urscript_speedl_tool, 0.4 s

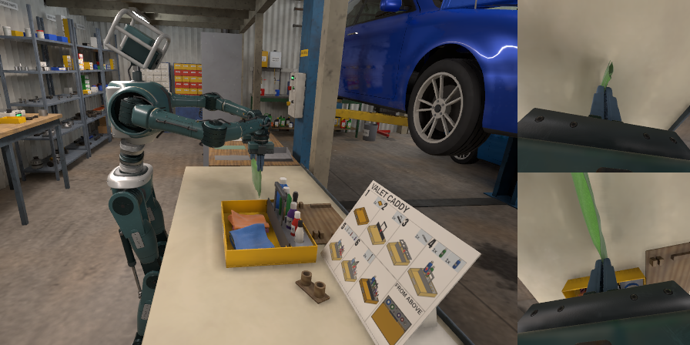R 22 427 1354, 0 100 -1, 99 0 17, 2. L -15 430 1558, -1 100 -1, 99 1 17, 2. Base. Camera 588, 1 31 95, 100 -4 0

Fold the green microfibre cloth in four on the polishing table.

speedl(in_tool([0.000, -0.030, 0.045, -0.01, 0.02, 0.00]), a=5) # right
rq_move(255) # right
speedl(in_tool([-0.003, -0.030, 0.044, -0.01, 0.02, 0.00]), a=5) # left
rq_move(255) # left
set_base([0.000, 0.000, 0.000])
